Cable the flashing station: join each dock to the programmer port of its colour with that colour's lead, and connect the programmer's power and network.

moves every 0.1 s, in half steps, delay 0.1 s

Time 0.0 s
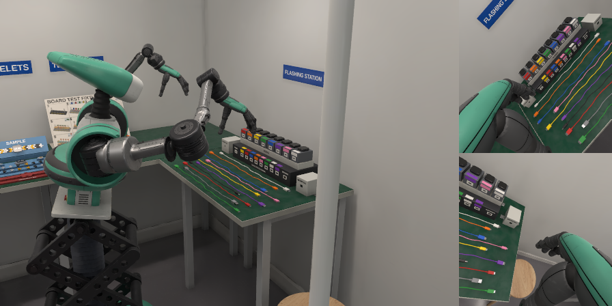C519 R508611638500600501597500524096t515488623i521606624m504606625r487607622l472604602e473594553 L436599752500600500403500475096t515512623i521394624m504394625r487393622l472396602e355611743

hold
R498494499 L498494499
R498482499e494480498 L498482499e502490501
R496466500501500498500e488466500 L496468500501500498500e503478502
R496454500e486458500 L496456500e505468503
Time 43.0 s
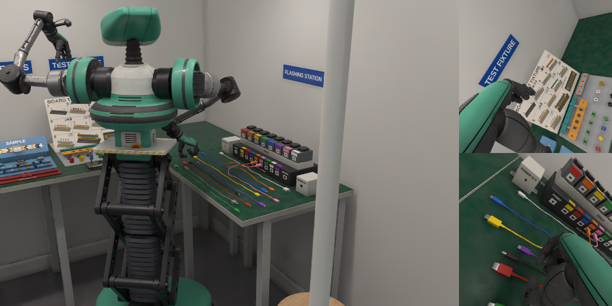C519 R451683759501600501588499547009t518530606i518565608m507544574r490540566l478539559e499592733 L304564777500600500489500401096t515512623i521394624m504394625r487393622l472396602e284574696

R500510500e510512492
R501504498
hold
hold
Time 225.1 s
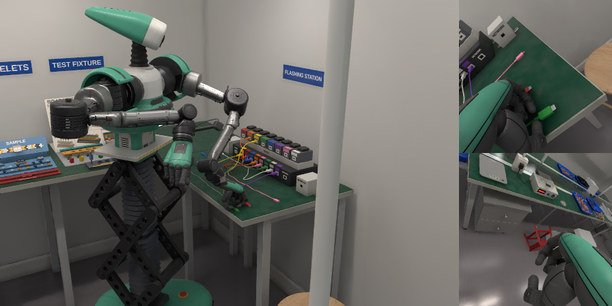C519 R470629544500600500488500401008t518530607i518564608m506544574r490540566l479539560e395574536 L507692640501600499410501456002t518466606i518440608m506457574r490460566l478461559e508598696

hold
Li501505500
Lt500498500
Li501505500
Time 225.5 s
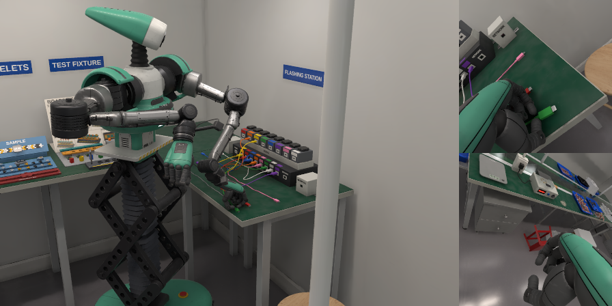C519 R470629544500600500488500401008t518530607i518564608m506544574r490540566l479539560e395574536 L508692640501600499410501456000t518464606i519442608m506457574r490460566l478461559e508598696

Lt500498500i500505500
Lt500498500
Lt500496500i500505500
Lt500501500i500501500
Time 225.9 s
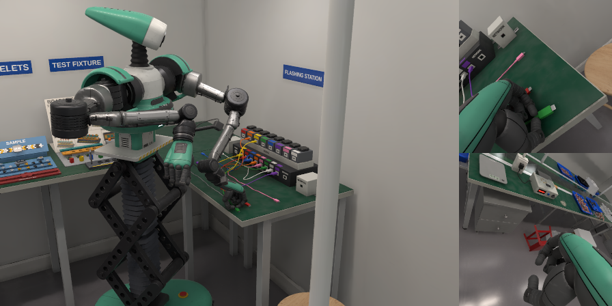C519 R470629544500600500488500401008t518530607i518564608m506544574r490540566l479539560e395574536 L508692640502600499410501457000t517462607i519445608m506457574r490460566l478461559e508598696

Lt501497498i501504498r500500499l501500499
Lt501496498i501505498m500500499r500500498
Lm500500498l500500498
Lt500497498r500500498
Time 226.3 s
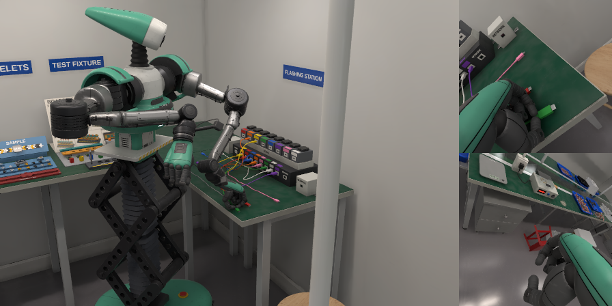C519 R470629544500600500488500401008t518530607i518564608m506544574r490540566l479539560e395574536 L508692640501600499410501456000t518461606i519445607m506457573r490460564l479461558e508598696

Ll500500499
hold
Lm500500499
L496502500
L496498500
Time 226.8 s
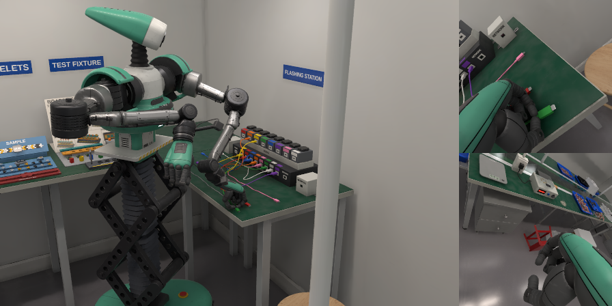C519 R470629544500600500488500401008t518530607i518564608m506544574r490540566l479539560e395574536 L508692640501600499410501457000t517461606i519446607m506457571r490460563l479461557e508598696

L496486500500496500500
L497468501500492500500
L500450507500484500500t501496498i501504498
L502440518500474500500
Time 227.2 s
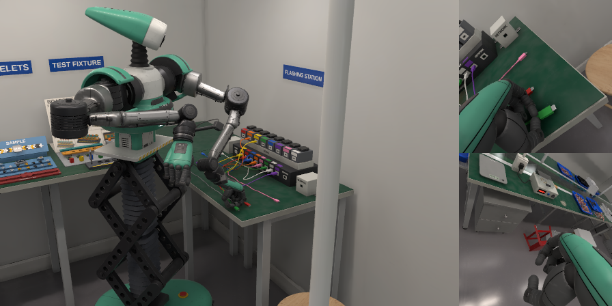C519 R470629544500600500488500401008t518530607i518564608m506544574r490540566l479539560e395574536 L507688640501600499412501453000t517461606i519446608m506457571r490460563l479461557e509596697

L505442537501466498500t501494497i501506497m500500499r500499499l500500499
L508450558499462497500
L511462576499462497500t501493496i501507496r500500499
L512472589500460500500
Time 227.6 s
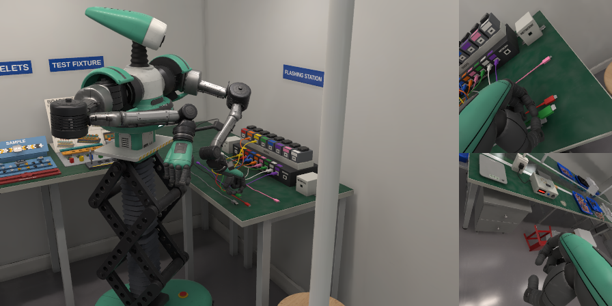C519 R470629544500600500488500401008t518530607i518564608m506544574r490540566l479539560e395574536 L508677649503600499425501434000t518461606i519447608m506457570r490459562l479461556e511592706

L512478596500460500500t501491495i501508495m500499499r500500499l500500499
L513480599501460498500
L513480599501460498500
L512480596501460498500t501489494i502509494m500500499r500500499
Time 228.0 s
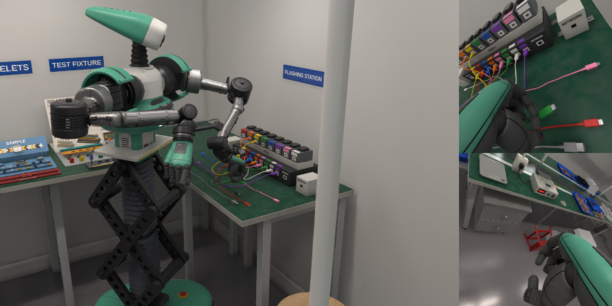C519 R470629544500600500488500401008t518530607i518564608m506544574r490540566l479539560e395574536 L511672668504600499446501416000t517461606i519447608m506456569r490459561l478460556e511589723

L514478597501460498500
L514478597501458498500i502511493l500499499
L514478597498458499500t502488493m500500499r499499499
L512480596500460500500i502512492
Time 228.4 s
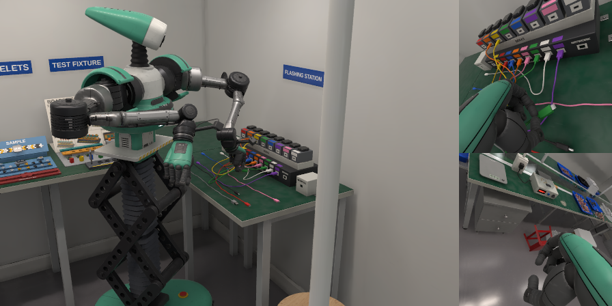C519 R470629544500600500488500401008t518530607i518564608m506544574r490540566l479539560e395574536 L514668688505600500473501404000t518461606i520447608m506456568r490459561l478460555e507586741

L512480596501460498500t502487492m500500498r500499499l501500499
L512480596501460498500t502486491i502513491r500500499
L514478597501460498500t502485491r500500498
L514478597501460498500
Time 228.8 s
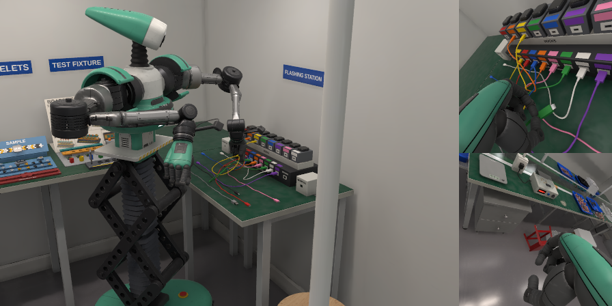C519 R470629544500600500488500401008t518530607i518564608m506544574r490540566l479539560e395574536 L517664707506600500501500400000t518461606i519447608m506456566r490458560l479460554e497582758

L514480597499460497500t502484490i503515490m500500499l500499499
L511480597499460497500
L512480596501460498500t503483489i504516489r500499499
L514482592500462500500
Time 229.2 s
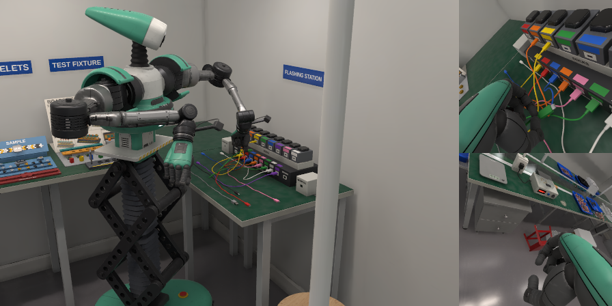C519 R470629544500600500488500401008t518530607i518564608m506544574r490540566l479539560e395574536 L520660727507600501529499404000t518460606i519447608m506456565r490458558l478459553e485579770

L520490584500466500500t503482488i504517488m500499499r500499499l500500499
L524500573501474498500
L529514554501482498500t503481487i504518487m500499499r500500499
L532524539
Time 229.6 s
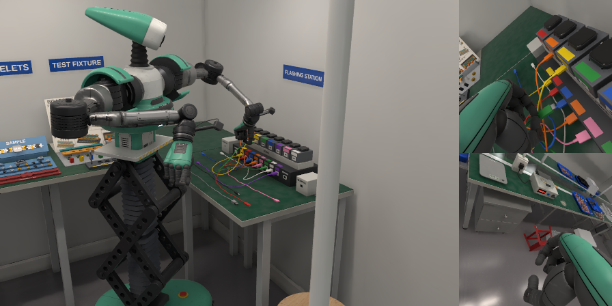C519 R470629544500600500488500401008t518530607i518564608m506544574r490540566l479539560e395574536 L524659744507600503549499413000t517460606i519447608m506455564r490457557l478459552e479578774

L530526524t503480486i504519486m500500499r500500499l500500499
L522520514
L512512508t503479485i504520485
Lt504478485i505520484
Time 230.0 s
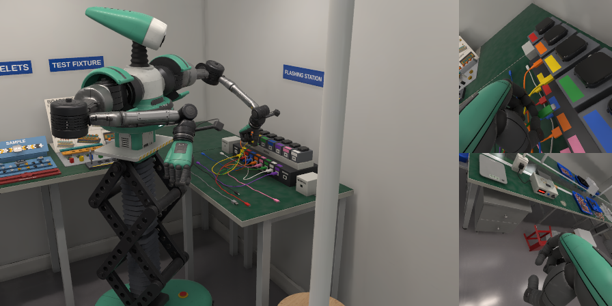C519 R470629544500600500488500401008t518530607i518564608m506544574r490540566l479539560e395574536 L530663749507600503551499414000t518460606i519447608m506455563r490458556l478459551e481579773

Lt504478484i505521483
hold
hold
L500500500500498500500
